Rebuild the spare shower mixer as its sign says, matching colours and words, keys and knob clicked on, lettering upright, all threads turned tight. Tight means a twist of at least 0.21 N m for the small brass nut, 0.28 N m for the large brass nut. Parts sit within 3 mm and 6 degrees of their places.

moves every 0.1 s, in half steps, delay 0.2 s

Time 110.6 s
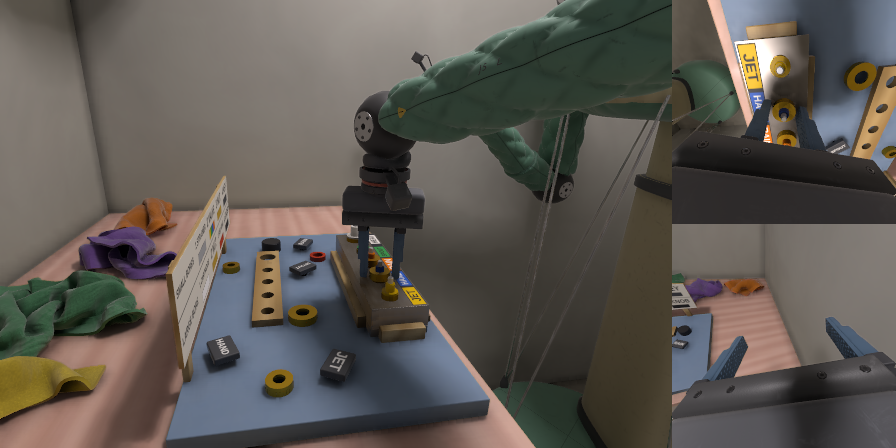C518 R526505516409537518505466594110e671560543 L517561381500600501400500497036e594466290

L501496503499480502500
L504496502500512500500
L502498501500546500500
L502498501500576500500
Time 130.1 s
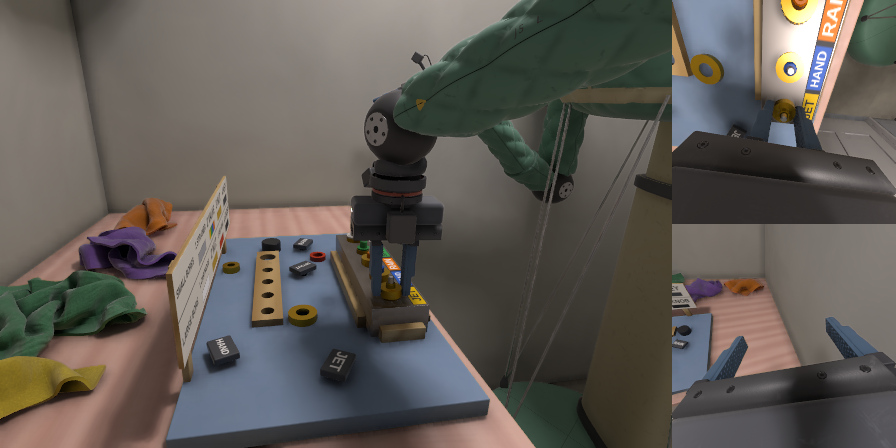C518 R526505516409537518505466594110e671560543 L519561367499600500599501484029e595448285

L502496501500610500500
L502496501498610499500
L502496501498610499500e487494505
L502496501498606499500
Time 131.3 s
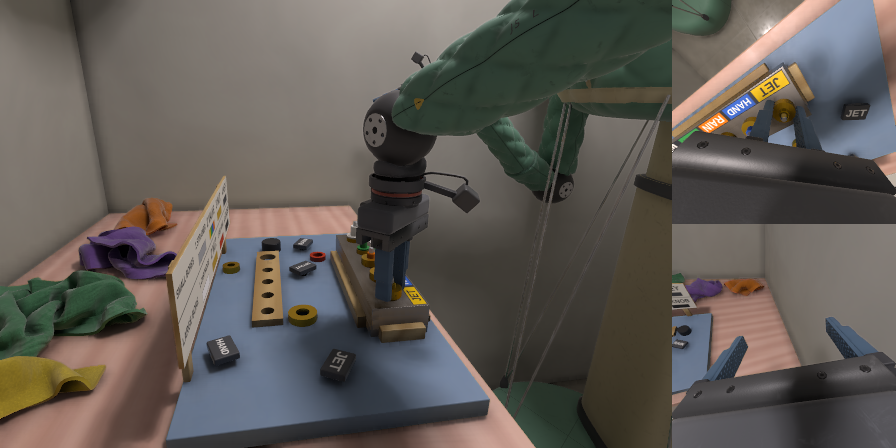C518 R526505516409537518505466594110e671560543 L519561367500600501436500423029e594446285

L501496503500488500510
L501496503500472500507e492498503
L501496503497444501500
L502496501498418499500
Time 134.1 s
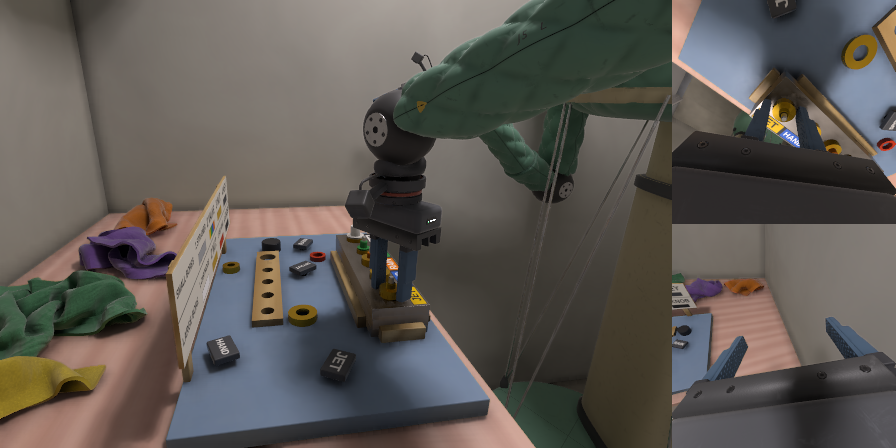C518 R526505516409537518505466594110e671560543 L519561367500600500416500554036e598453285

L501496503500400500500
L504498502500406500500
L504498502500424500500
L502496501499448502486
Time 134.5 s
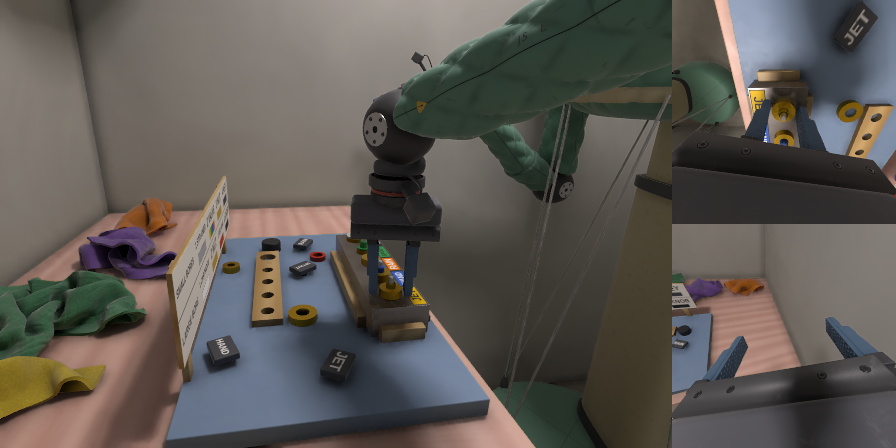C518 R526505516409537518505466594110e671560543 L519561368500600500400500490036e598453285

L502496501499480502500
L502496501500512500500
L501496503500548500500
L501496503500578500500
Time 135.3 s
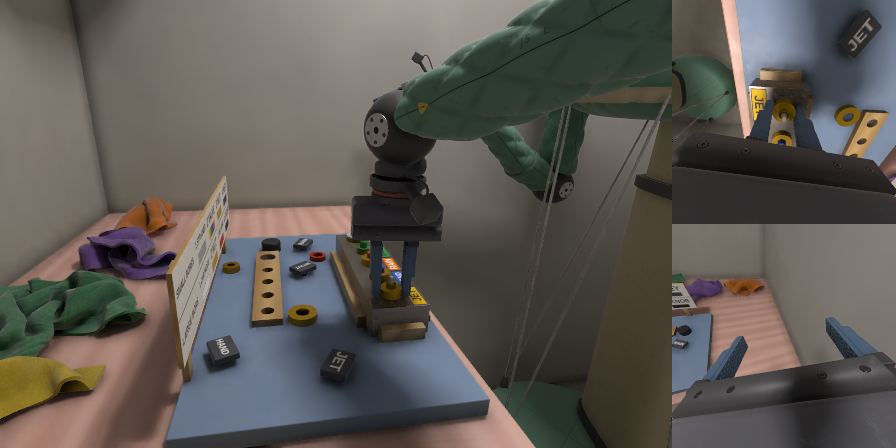C518 R526505516409537518505466594110e671560543 L519562367500600500405500531029e598453285

L502496501500608500500
L501496503500606500500e490494502
L501496503500608500500
L501496503500612500500
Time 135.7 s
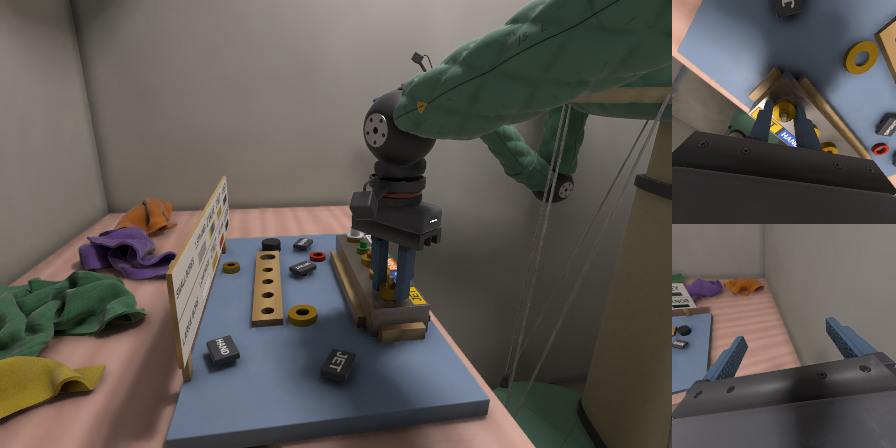C518 R526505516409537518505466594110e671560543 L519562367500600500447500585029e597452285

L504496502500608500500
L504496502500610500500
L504496502500608500500e493494501
L504496502500608500500
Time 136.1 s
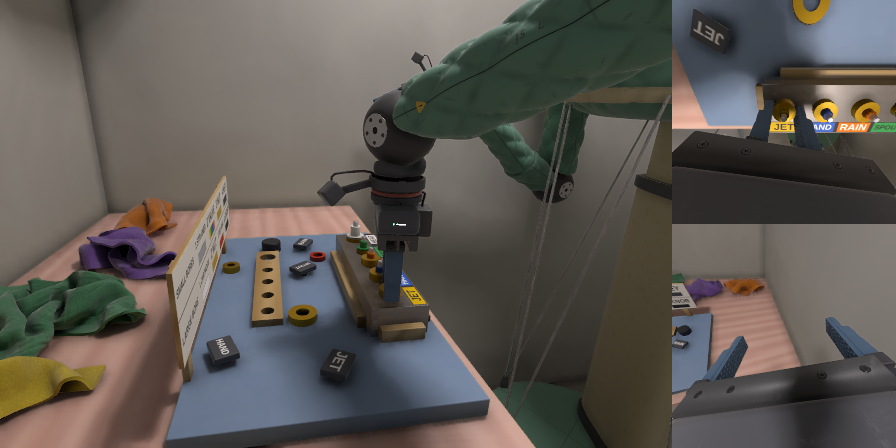C518 R526505516409537518505466594110e671560543 L519562367500600500526500596029e596451285

L503496504500610500500
L503496504500610500500
L503496504500608500500e490492502
L504496502500610500500
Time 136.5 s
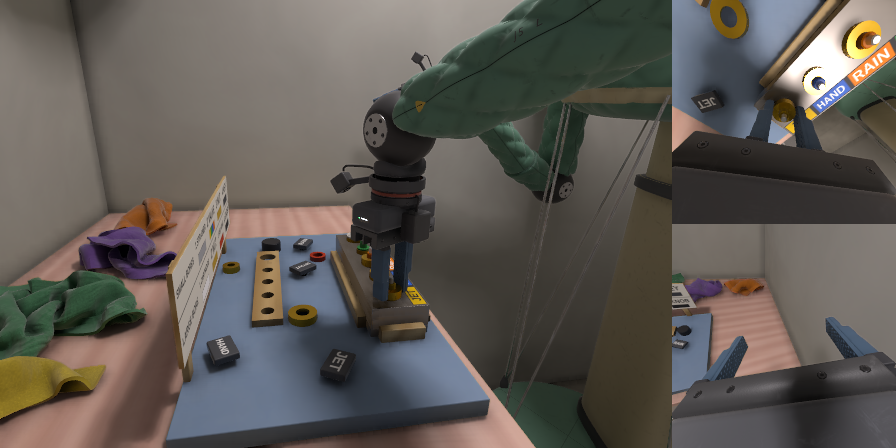C518 R526505516409537518505466594110e671560543 L519562367500600500588500548029e596450285

L503496504500608500500
L504496502500608500500
L504496502500606500500
L504496502500608500500
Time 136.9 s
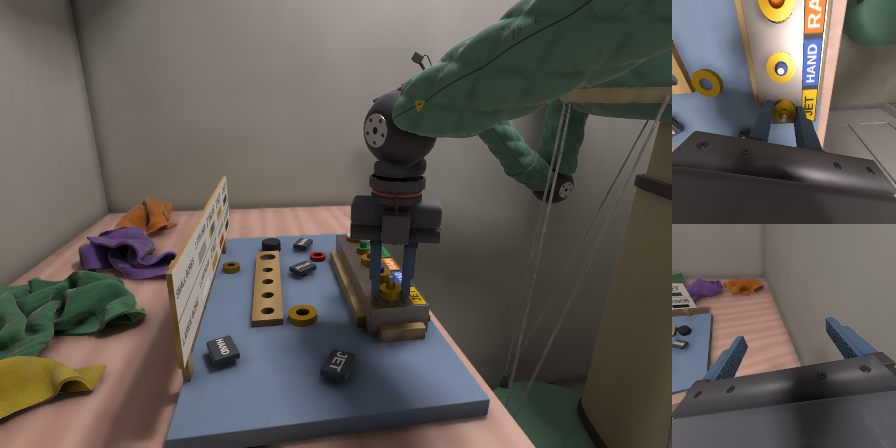C518 R526505516409537518505466594110e671560543 L519562367500600500591500459029e595448285

L504496502500610500500e489494504
L504496502500608500500
L503496504500610500500
L503496504500610500500
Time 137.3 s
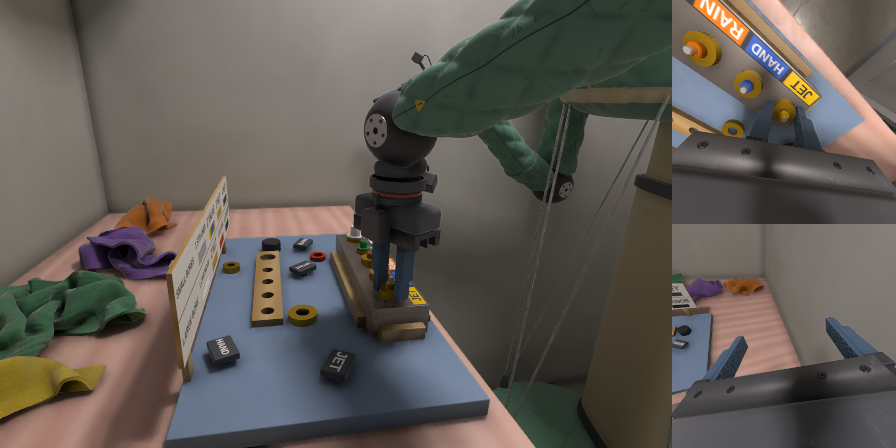C518 R526505516409537518505466594110e671560543 L519562367500600500543500410029e594447285

L504496502500602500500
L504496502500598500500e489494504
L504496502500580500500
L501496503500556500500
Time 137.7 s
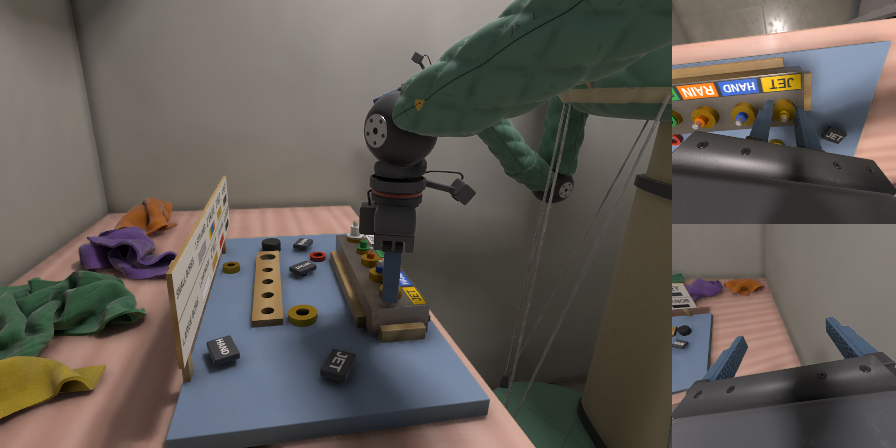C518 R526505516409537518505466594110e671560543 L519562367500600500458500409029e593446285

L502496501500532500500
hold
L502496501500506500500
hold
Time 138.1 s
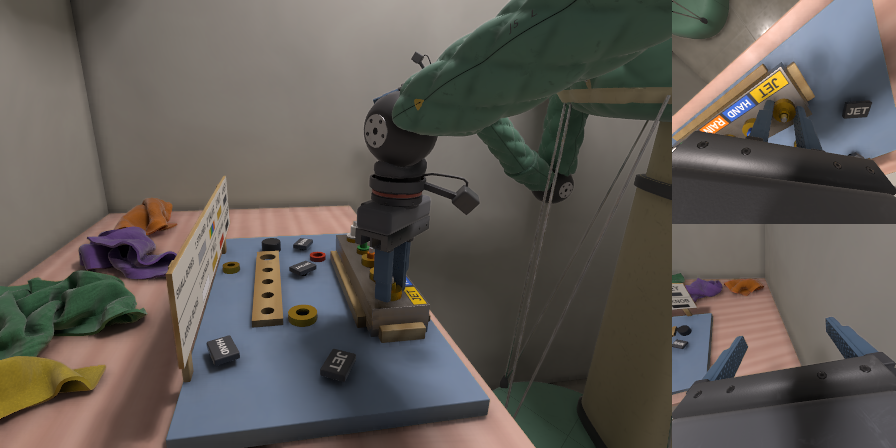C518 R526505516409537518505466594110e671560543 L519562367500600500436500423029e593446285

L504496502500504500510
L504496502500502500507
hold
hold
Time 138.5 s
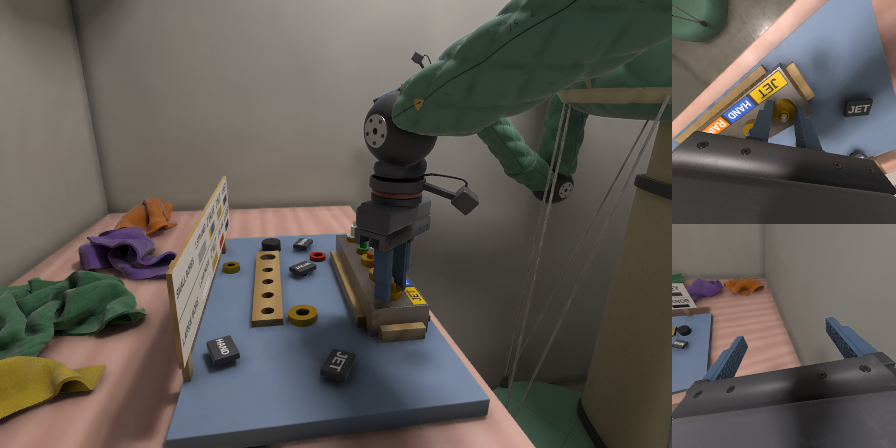C518 R526505516409537518505466594110e671560543 L519562367500600500435500424033e593446285

L501496503
L501488503
L501474503
L499458502
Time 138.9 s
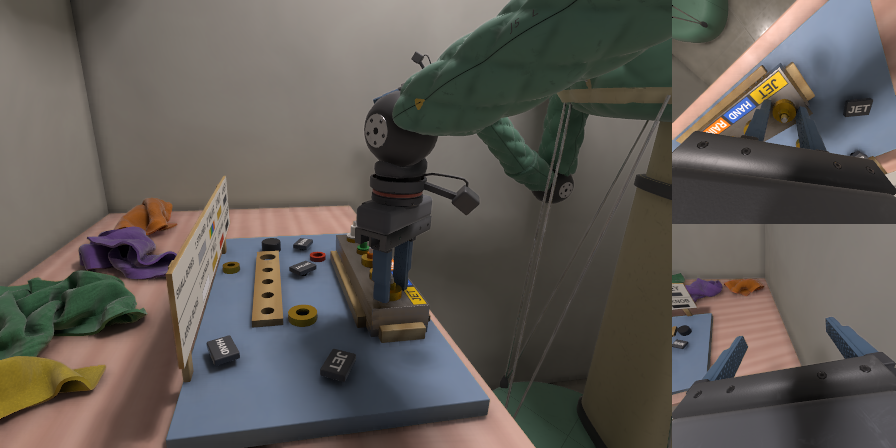C518 R526505516409537518505466594110e671560543 L519561368500600500435500424036e593445285

L495448502500496500500
L474460503500476500500
L448484507500450500500
L425506509498430499500
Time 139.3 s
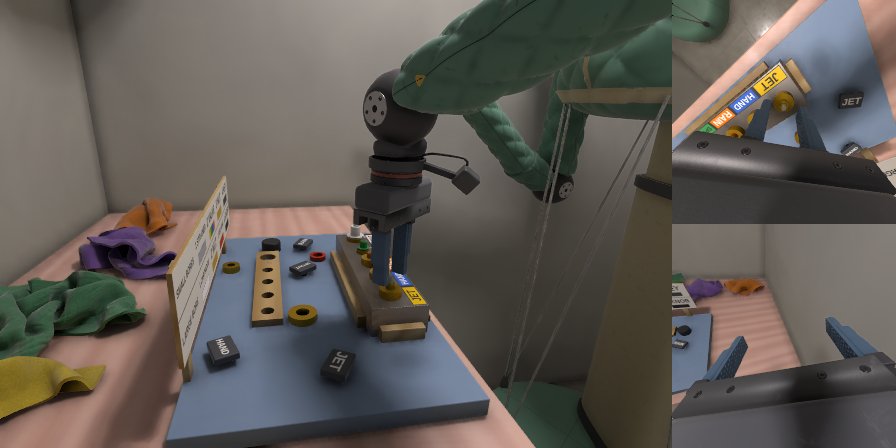C518 R526505516409537518505466594110e671560543 L516553368500600501440500420036e594443284

L418522510498418499520e437530536
L418534510500412500500e437532539
L423540508499410502500e442532539
L442542506499426502500
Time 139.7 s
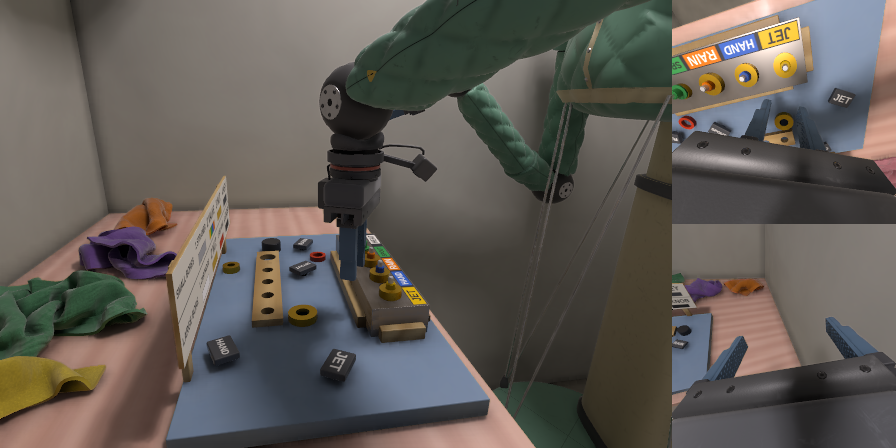C518 R525506516409537518505466594110e671560543 L499557369501600500495500400038e582449291

L463542504499448502500
L483528503499472502500
L494512504499488502500
L500502500
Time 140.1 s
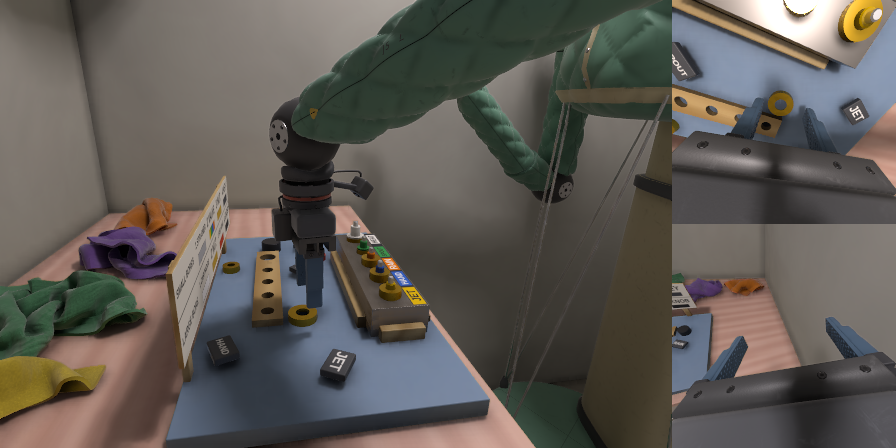C518 R526505516409537518505466594110e671560543 L489566370500600500536500407056e575454297

hold
hold
L503498504
L501508503
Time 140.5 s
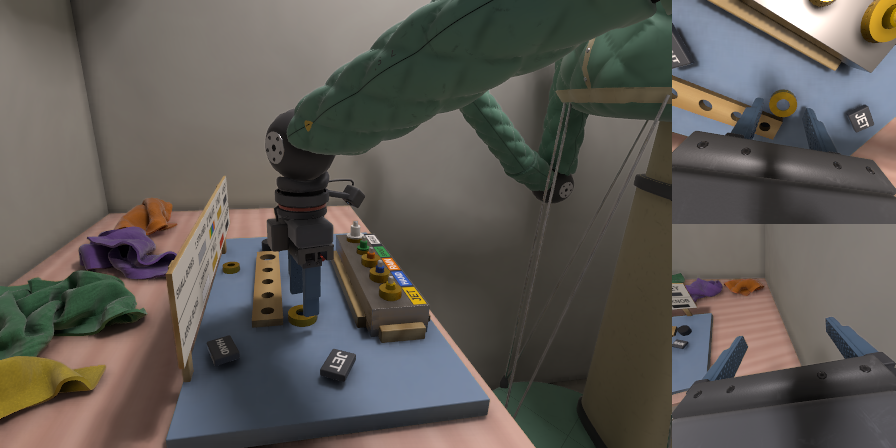C518 R526505516409537518505466594110e671560543 L489567370500600500537500407056e575455297

L502518501
L502524501
L500522500500500500478
L500512500
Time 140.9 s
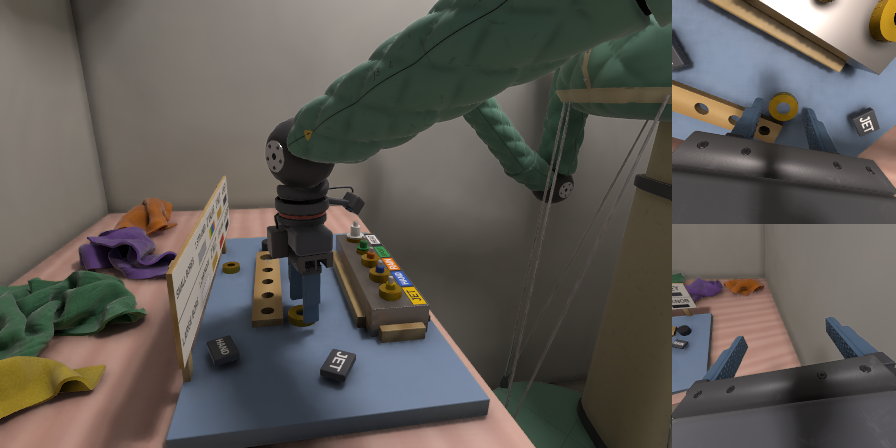C518 R526505516409537518505466594110e671560543 L489571370500600500537500407056e574457298

hold
hold
hold
hold
hold
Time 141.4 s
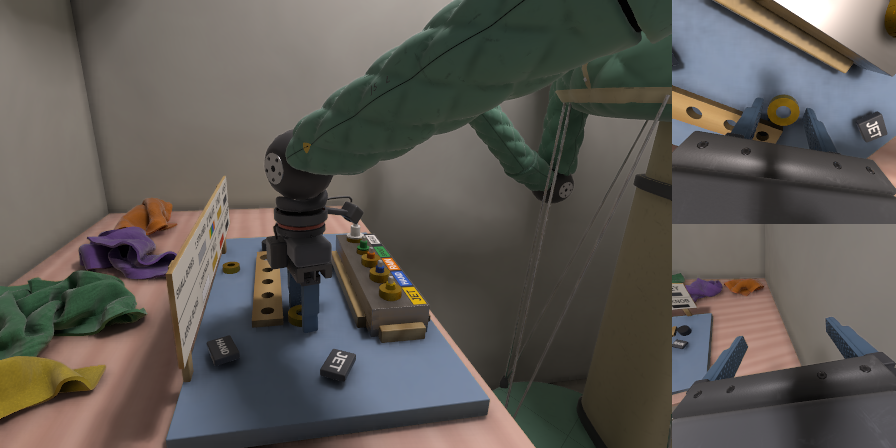C518 R526505516409537518505466594110e671560543 L488573370500600500537500407050e574458298

hold
L503494504
L504480506500494500493
L506466511500484500500
L512456526500452500504
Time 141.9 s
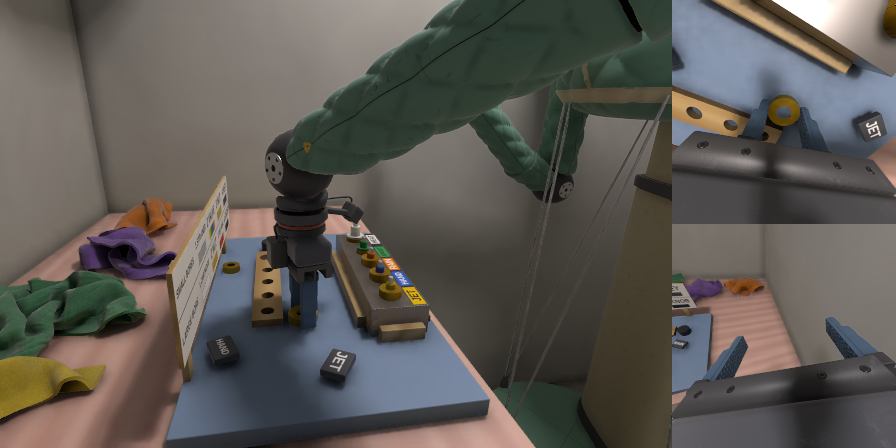C518 R526505516409537518505466594110e671560543 L489572370500600500538500408040e574457298

L518452542500420500500e494498504
L520458547500408500500e490500507
L518464546500404500500e489506508
L518468546500404500500e491512509
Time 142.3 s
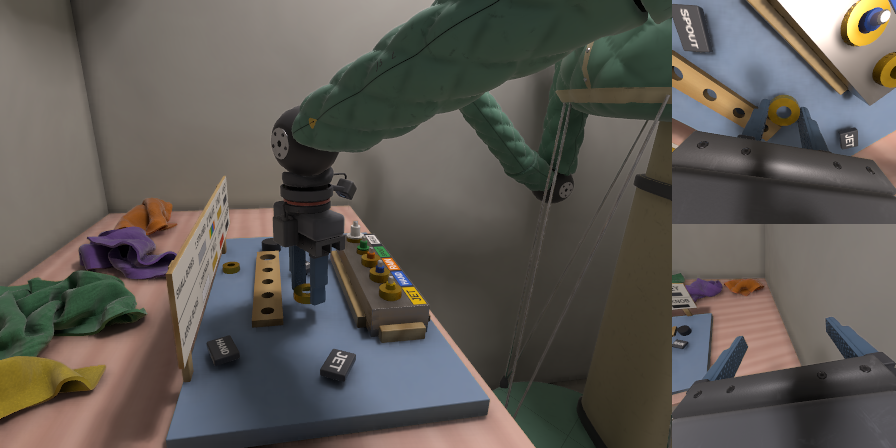C518 R526505516409537518505466594110e671560543 L491564376500600500573500431040e575456297

L520472547500404500500e491512509
L521474550500404500500e488512512
L521474550500402500500
L522476548500404500500
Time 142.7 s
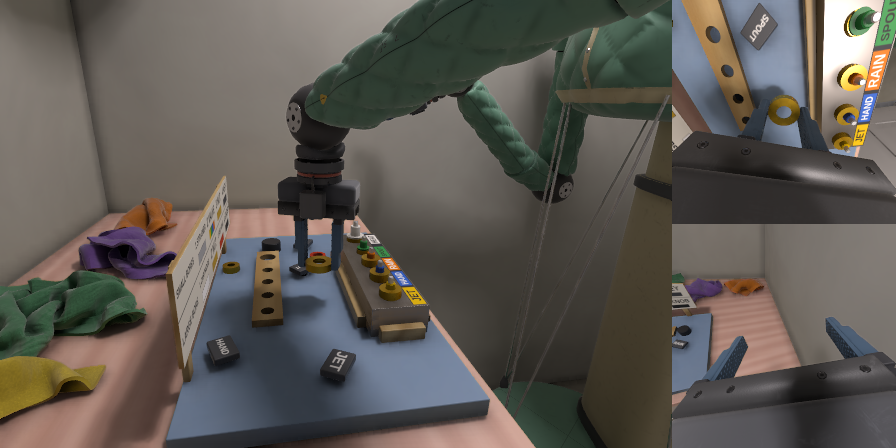C518 R526505516409537518505466594110e671560543 L495558386500600500600500497040e573457299

L523478550500402500500
L521478550500404500500e483516517
L522478552500402500500
L521480550500402500500
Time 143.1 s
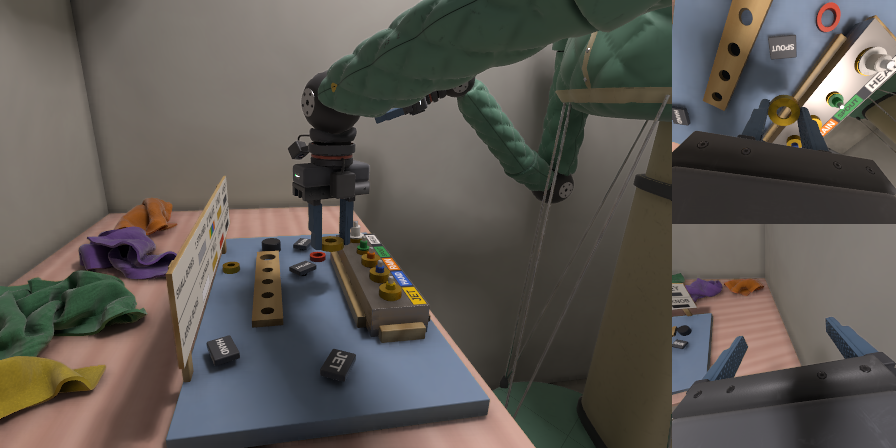C518 R526505516409537518505466594110e671560543 L499554397500600500577500563040e572461301

L522482552500402500500
L522484552500402500500e483526523
L522486552500402500500e483526523
L523488555502402501500e484530525
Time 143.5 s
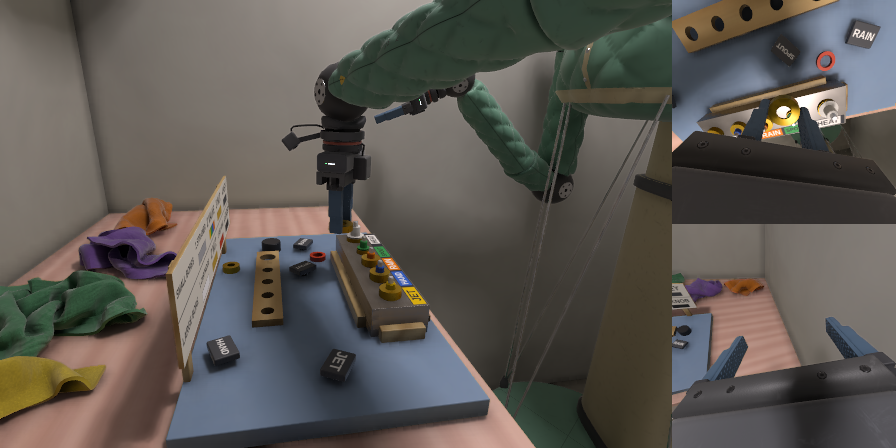C518 R526505516409537518505466594110e671560543 L504550409500600500506500600040e569466305

L524492553500406500500e485534526
L522500552500424500500
L520508547500448500500
L513508528500474500500
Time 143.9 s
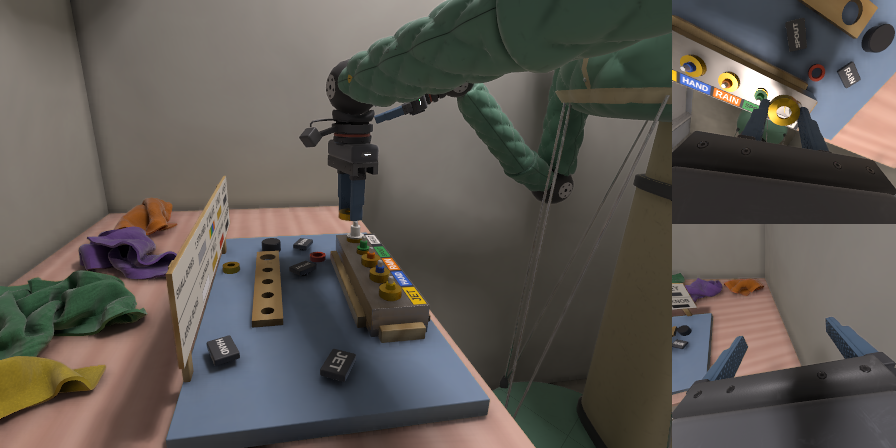C518 R526505516409537518505466594110e671560543 L508549419500600500448500585040e566472310

L505502509
L502500501
hold
hold
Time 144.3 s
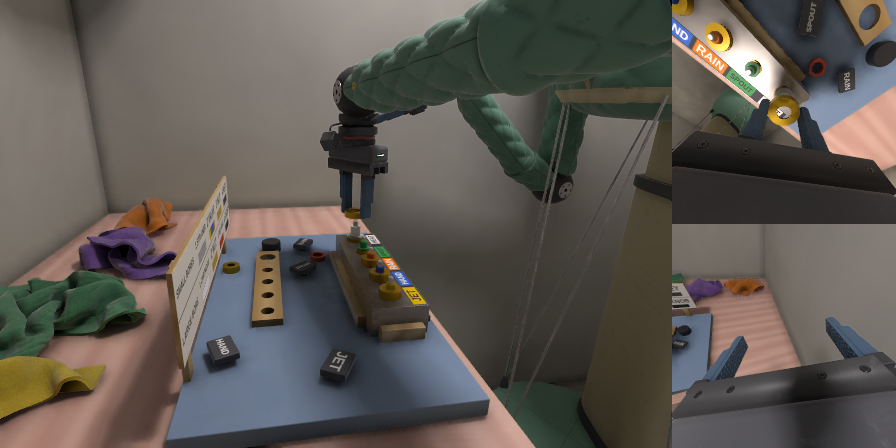C518 R526505516409537518505466594110e671560543 L509550423500600500434500575040e565475312

hold
L504506502
L504516502500498500500
L504524502
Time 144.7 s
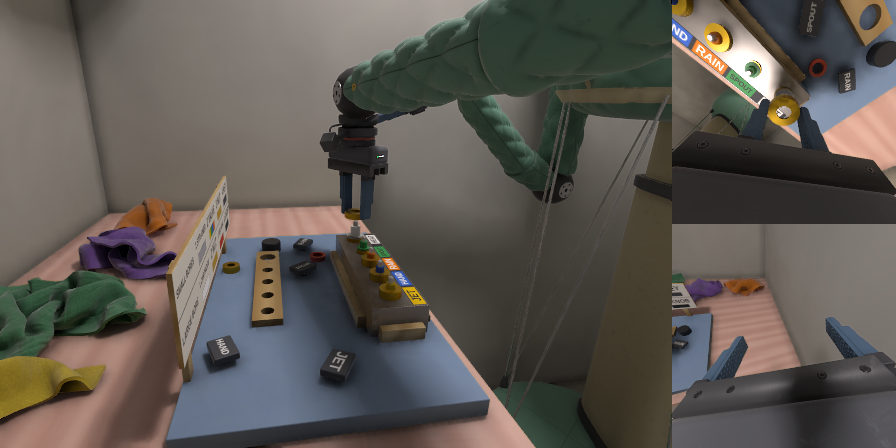C518 R526505516409537518505466594110e671560543 L509551423500600500435500576040e565476312

L504528502
L502526501
L501522503
L504518502
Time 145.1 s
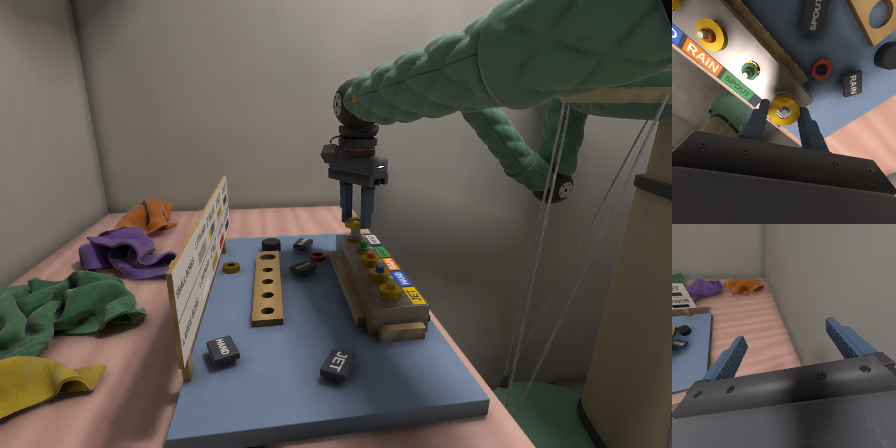C518 R526505516409537518505466594110e671560543 L510558423500600500434500575040e566478313

L504514502499502502500
L502506501499512502500
L502500501500526500500e489490504
L502500501500554500500
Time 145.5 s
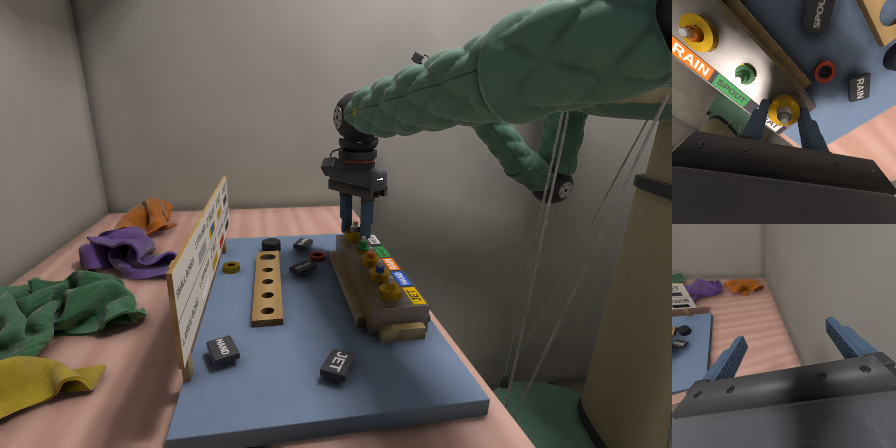C518 R526505516409537518505466594110e671560543 L510561423500600500437500577040e566479314

L502500501500582500500
L502500501500602500500
L502500501500610500500e480474504
L502500501500614500500
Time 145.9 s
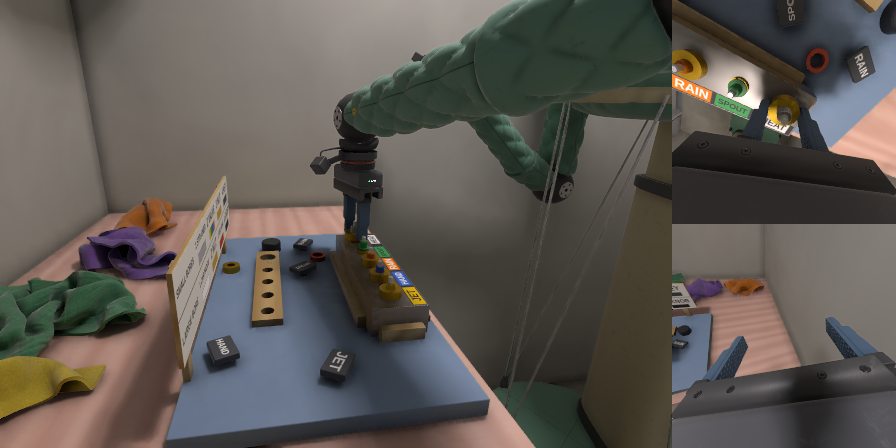C518 R526505516409537518505466594110e671560543 L510561423500600500477500597040e564476314

L502500501500616500500
L502500501500616500500
L502500501500616500500e482474505
L502500501500616500500
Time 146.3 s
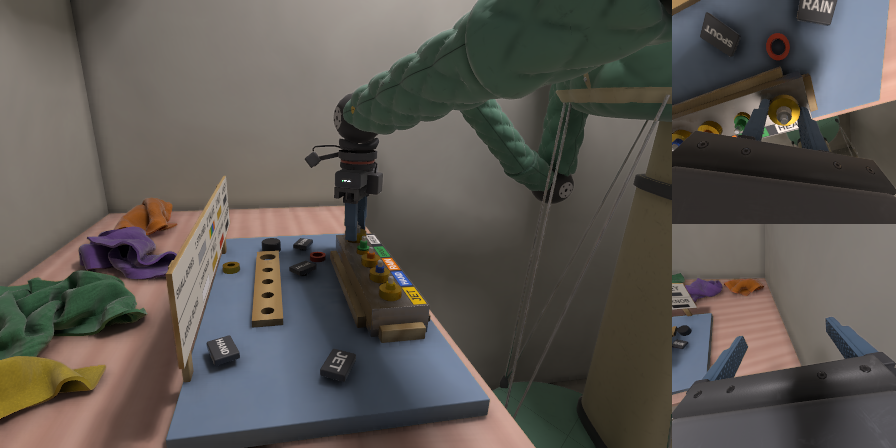C518 R526505516409537518505466594110e671560543 L510561423500600500557500582040e561470314

L502500501500614500500
L502500501500616500500e481476507
L502500501500614500500
L502500501500616500500
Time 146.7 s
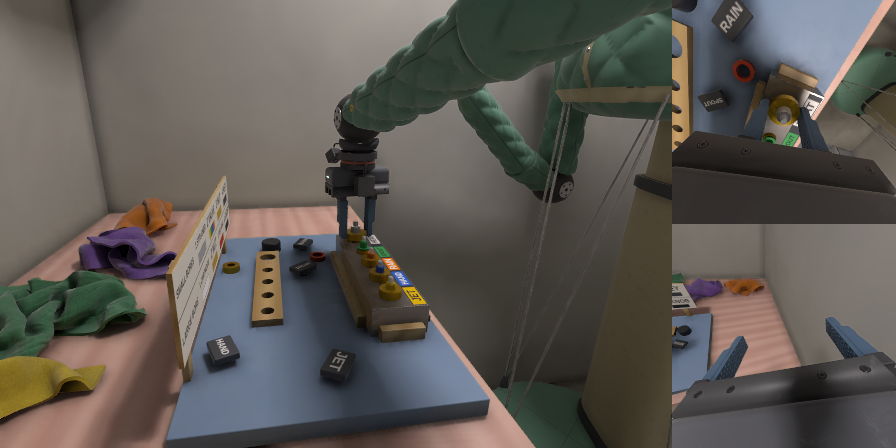C518 R526505516409537518505466594110e671560543 L510561423500600500600500501040e557464314

L502500501500616500500
L502500501500614500500e482478509
L502498501500614500500
L502498501500616500500e481476511
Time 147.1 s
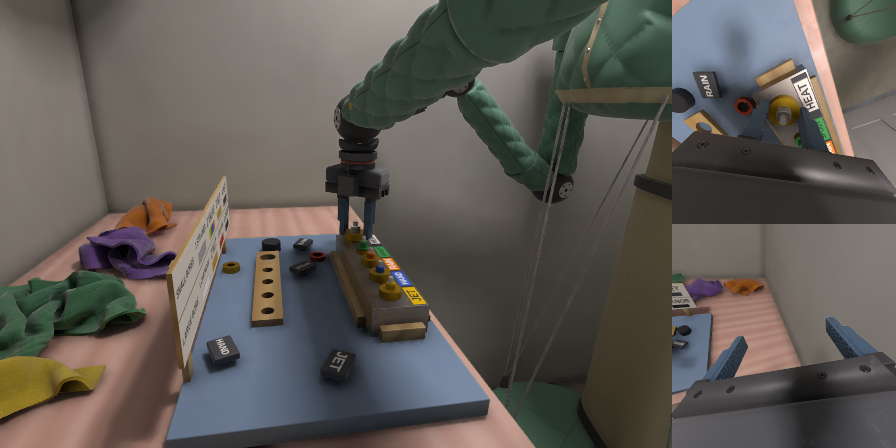C518 R526505516409537518505466594110e671560543 L510561423500600500574500433040e554460315

L502498501500616500500
L502498501500614500500
L502498501500616500500e481476511
L502498501500610500500
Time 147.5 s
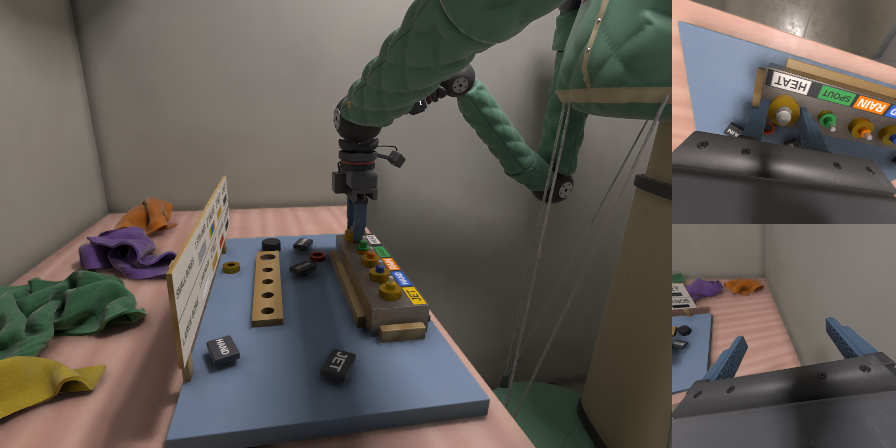C518 R526505516409537518505466594110e671560543 L510561423500600500498500400040e552454316

L502498501500604500500
L502498501500590500500e486482511
L502498501500568500500
L502498501500546500500
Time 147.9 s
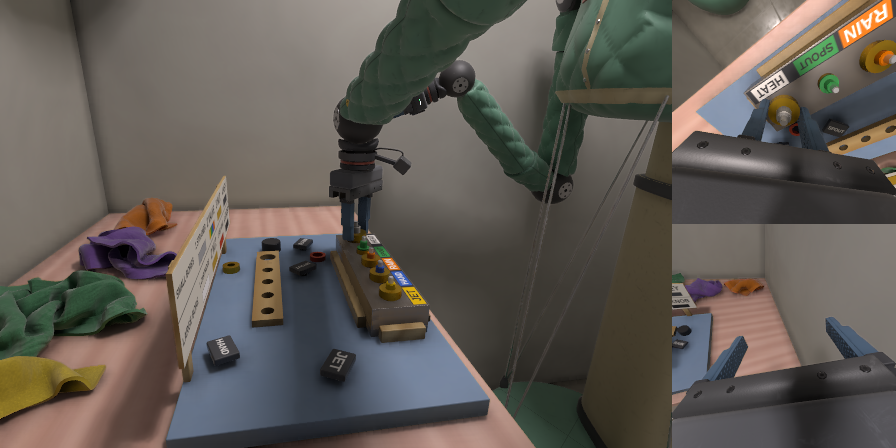C518 R526505516409537518505466594110e671560543 L510561423500600500427500432040e549449318

L502498501500522500500
hold
hold
L502498501500490500510
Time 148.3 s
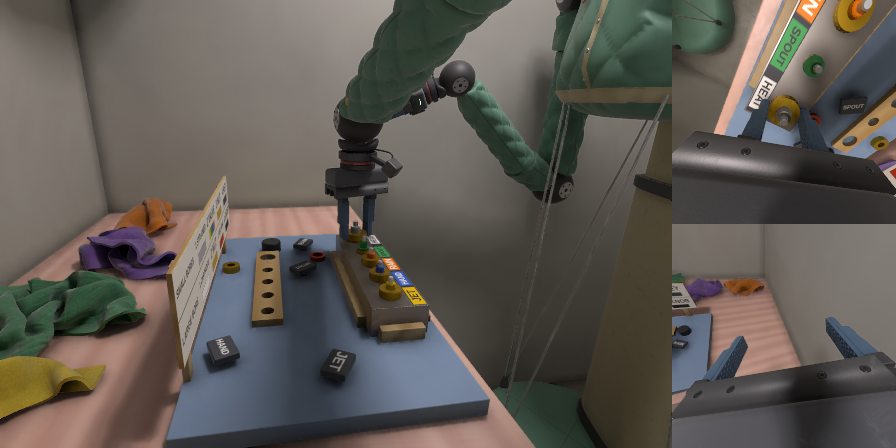C518 R526505516409537518505466594110e671560543 L510561423500600500411500455040e548448318

L502498501500474500507
L502498501500444500500
L503498504500418500500e504518500
L503496504499400502500
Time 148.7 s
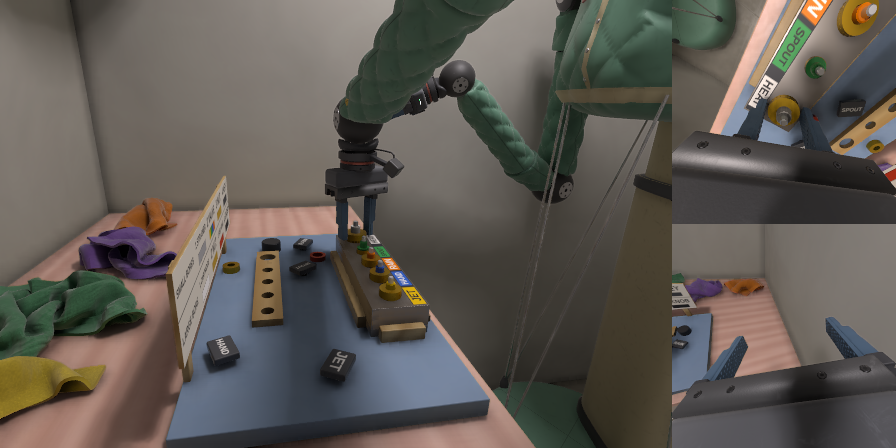C518 R526505516409537518505466594110e671560543 L510561423500600500423500436047e549450317

L504496502499392502500
L504496502500386500500e510526498
L502498501500384500500
L502498501500386500500
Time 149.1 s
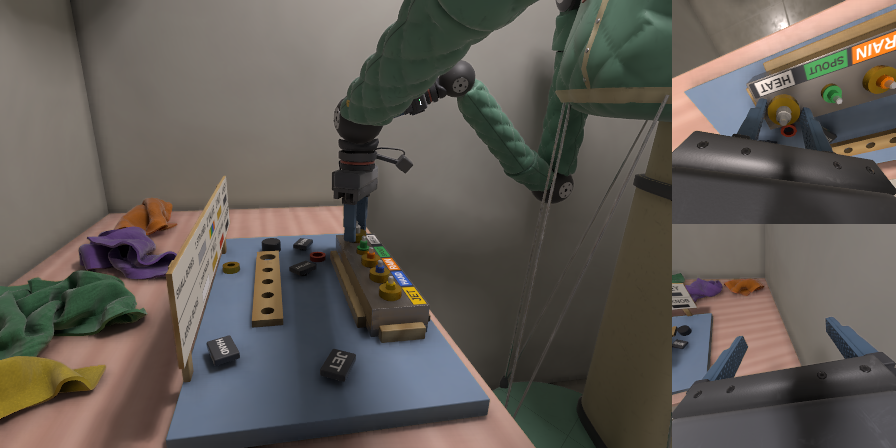C518 R526505516409537518505466594110e671560543 L510561423500600500480500402047e552454316

L502498501500386500500e510524498
L502496501500386500500
L501496503499386502500
L503498504500386500500e508524502
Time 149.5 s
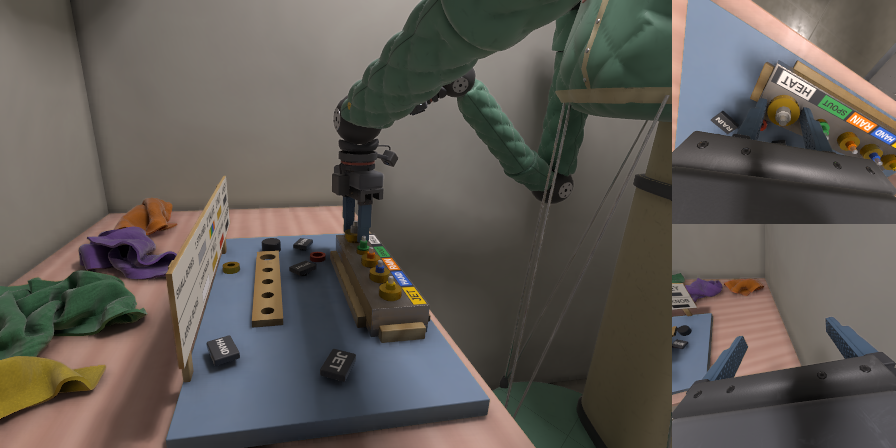C518 R526505516409537518505466594110e671560543 L510561423500600500561500421047e555459315

L504498502500388500500
L502496501500388500500
L504498502500386500500
L501496503500384500500e508522502
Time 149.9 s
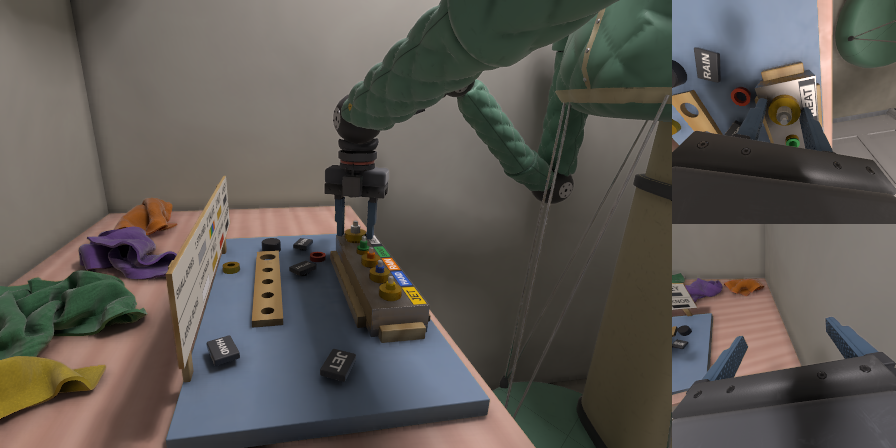C518 R526505516409537518505466594110e671560543 L510561423500600500600500504047e558465314

L501496503500386500500
L504498502500388500500
L504498502500388500500
L502496501500386500500e509524504
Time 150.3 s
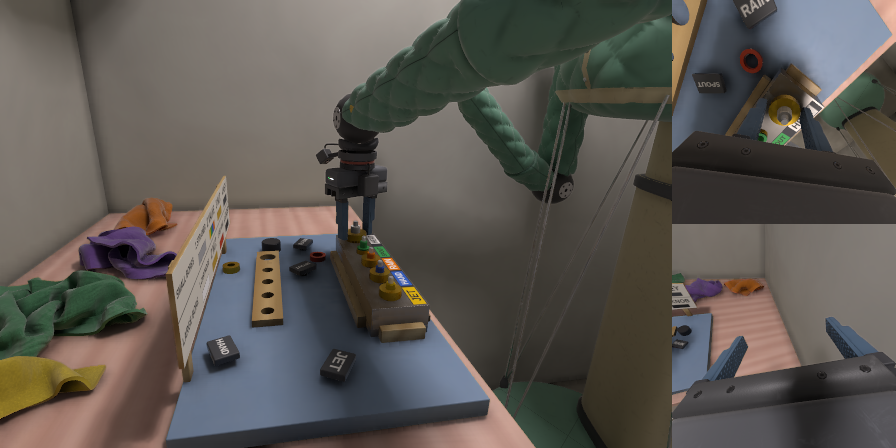C518 R526505516409537518505466594110e671560543 L510561423500600500570500571047e561470314

L502496501500386500500
L501496503500386500500
L503498504500384500500
L504498502500388500500e511526505
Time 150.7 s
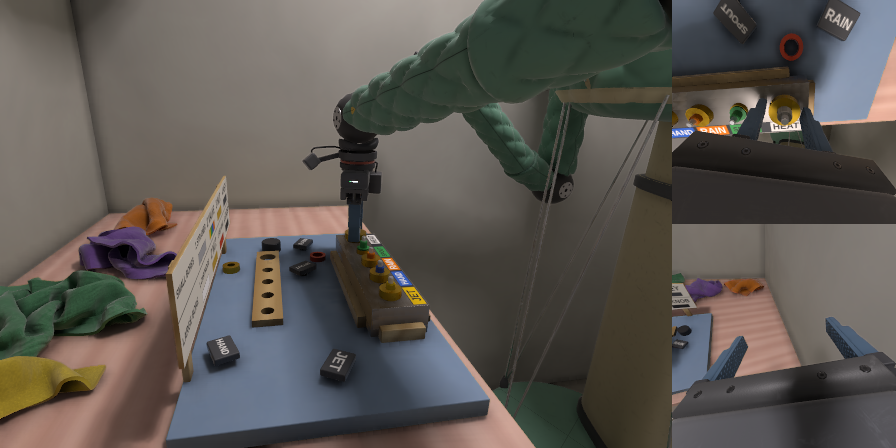C518 R526505516409537518505466594110e671560543 L510561423500600500493500600047e564476313

L504498502500388500500
L502496501499386502500
L502498501498396499500e510526507
L502496501500408500500
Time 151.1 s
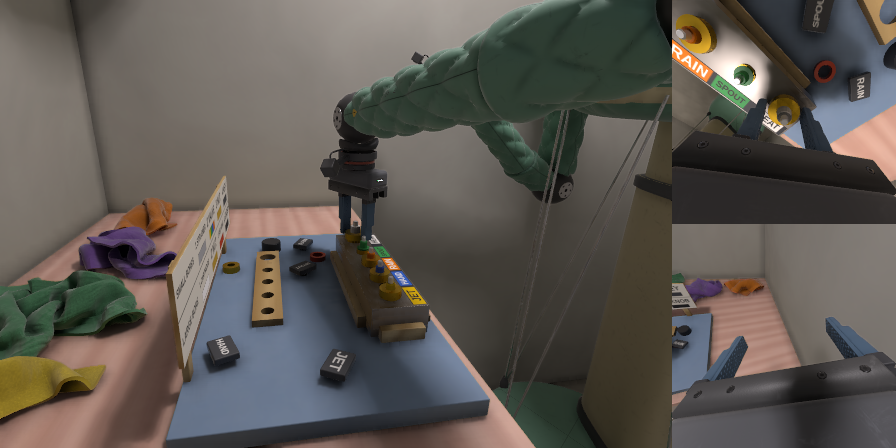C518 R526505516409537518505466594110e671560543 L510561423500600500414500552047e567482314

L502496501499430502500
L504498502500452500486
L501496503500482500500
L502498501500514500500
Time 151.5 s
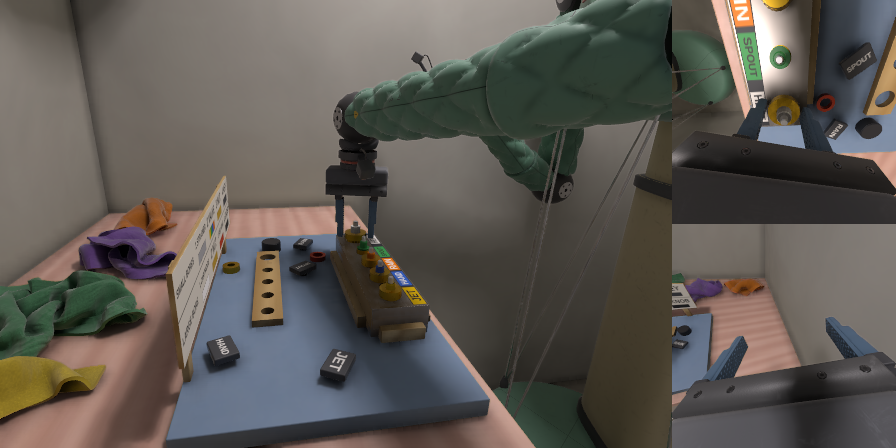C518 R526505516409537518505466594110e671560543 L510561423500600500400500503047e570486314

L502498501499552502500e487484500
L502498501499582502500
L502498501500600500500
L502498501500610500504e481474502
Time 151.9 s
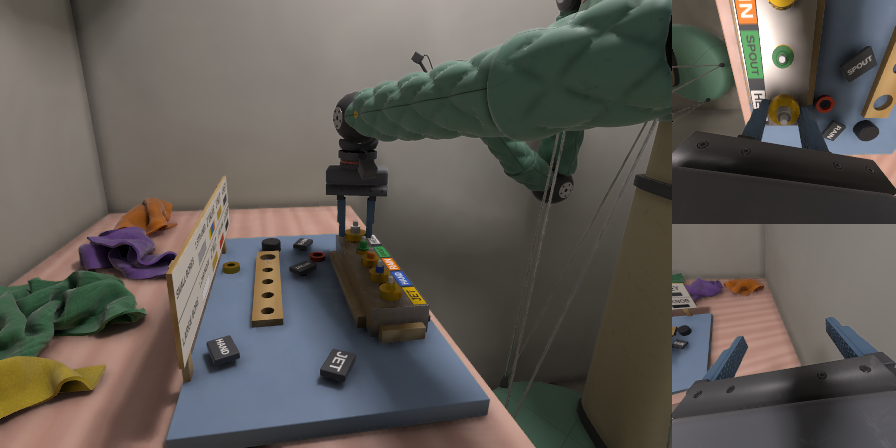C518 R526505516409537518505466594110e671560543 L510561423500600500403500523040e568483314

L502498501500612500500
L504498502500614500500
L504498502500612500500e481476502
L504498502500614500500
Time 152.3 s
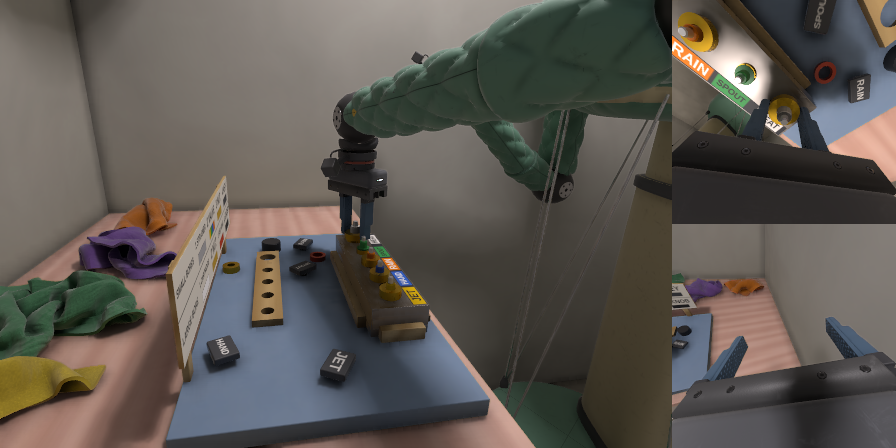C518 R526505516409537518505466594110e671560543 L510561423500600500451500587040e565477314

L504498502500612500500e481474502
L504498502500614500500
L502498501500616500500
L502498501500616500500e482476505
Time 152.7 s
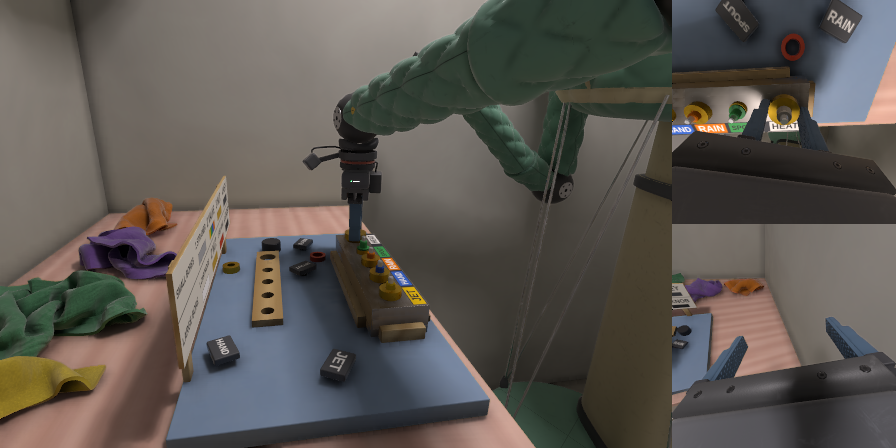C518 R526505516409537518505466594110e671560543 L510561423500600500542500591040e561471314

L502498501500614500500
L502498501500614500500
L502498501500616500500e483478508
L502498501500612500500
